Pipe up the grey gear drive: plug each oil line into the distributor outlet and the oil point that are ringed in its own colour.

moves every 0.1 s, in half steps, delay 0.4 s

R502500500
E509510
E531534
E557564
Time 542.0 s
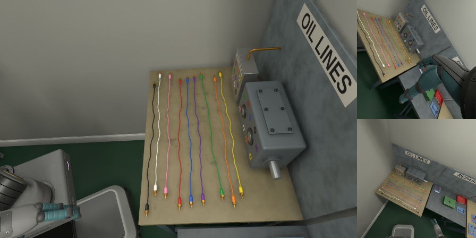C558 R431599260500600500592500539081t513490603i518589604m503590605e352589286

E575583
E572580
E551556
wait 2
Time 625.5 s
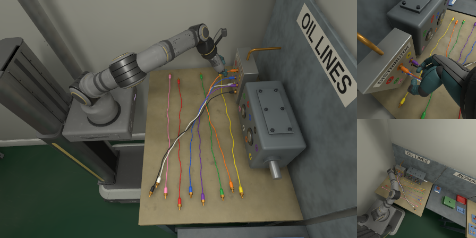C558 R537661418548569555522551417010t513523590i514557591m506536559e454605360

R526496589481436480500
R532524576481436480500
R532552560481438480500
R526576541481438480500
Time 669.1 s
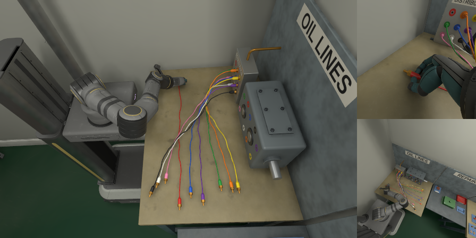C558 R485703436498584555600500504002t516528589i515548590m505537560e452636335

R520412497503550504500t501503499i501497499m500500497
R530406496503562506500
R537404493503566506500t501505498i501496498m500500498
R545406492503568506500i501494497m500500498e527470549
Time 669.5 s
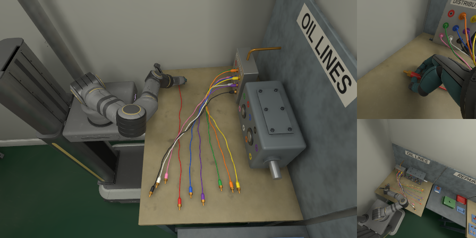C558 R485701436498584555600501502002t515528590i515548591m505537558e452633335

R553408491503570506500t501507497i501493497m500501498e529476555
R559412490503570506500t501508496i501493496e530478561
R565416489503570506500t501509496i501492496e529474565
R569422489503570506500t501510495i502491495e527474569
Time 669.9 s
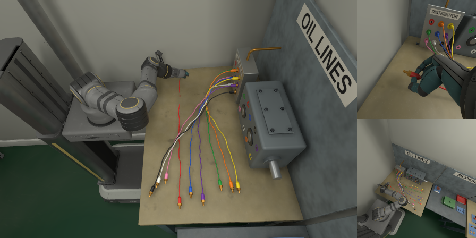C558 R490687435512583554596503474003t515527590i516548591m505537555e454629339

R577432488503570504500t501508496i502493496e526476573
R585444489503570504500t500505498i500496498e526484577
R591462488503570504500t501504499e523484584
R597478487503570506500t501505498e518480590
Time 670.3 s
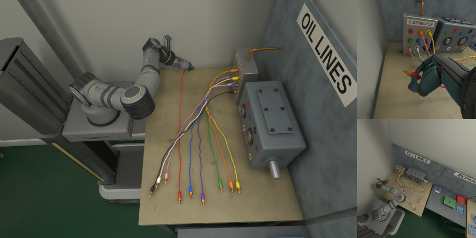C558 R499674434528583548580507441002t515528590i515548591m505538553e458625347

R601496487503570506500t501504499e515482599
R603506488503570506500t501505498e512492607
R602516491504568503500t501506497i501494497
R594522494504564501500t501507496i501493496
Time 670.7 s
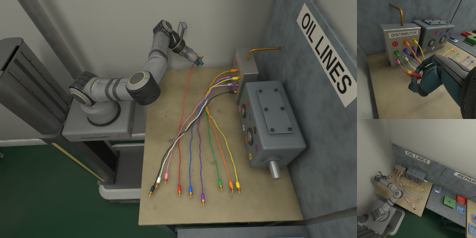C558 R512664432542583536553510416003t515528590i516548591m505538553e462622359

R578526494502550502500t501508496i501492496
R562526496500532500500t502509496i502491495
R542520495500516500500
Rt502510496i502490495
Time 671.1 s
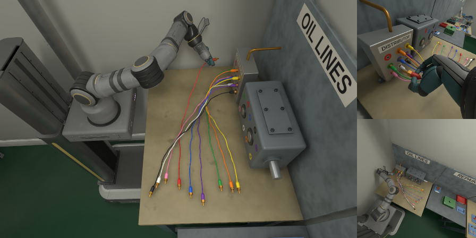C558 R528665430549585520518513402003t515528590i515548591m505538553e465620375

Rt501509497i501492496
Rt500505499i500495498
Rt500504499
hold
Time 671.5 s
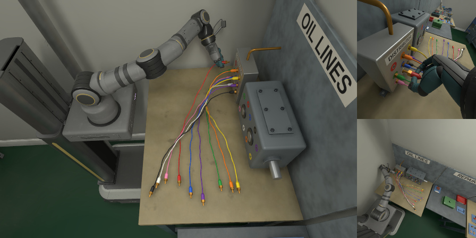C558 R539669429551585509496514401002t515528590i516548591m505538553e466626389

Rt501505498i501495498
hold
hold
hold
